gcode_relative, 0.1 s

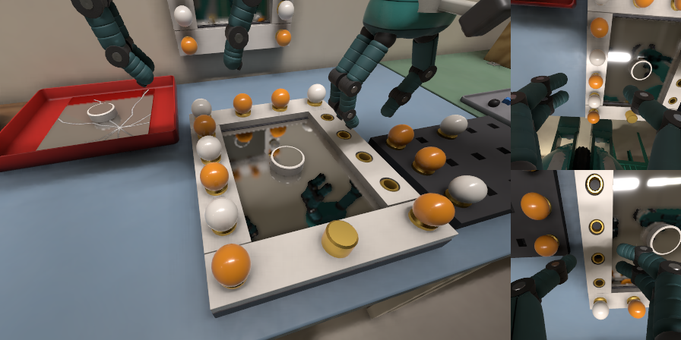R 416 -203 92, 0 0 -100, -11 99 0, 46, tips 0 -31 145, 12 32 146, -12 31 146. L 406 14 171, 0 0 -100, 12 -99 0, 64, tips 0 41 145, 12 -40 146, -12 -40 146. Base. Head -9 46. Camera 187 -13 241, 69 -11 -72, -16 -99 0

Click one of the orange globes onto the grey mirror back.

T1 G91 G1 X1.4 Y-9.5 Z1.9 A0.0 B0.0 C0.0 S45.1
T2 G91 G1 X0.0 Y0.0 Z0.0 A0.0 B0.0 C0.0 S64.4
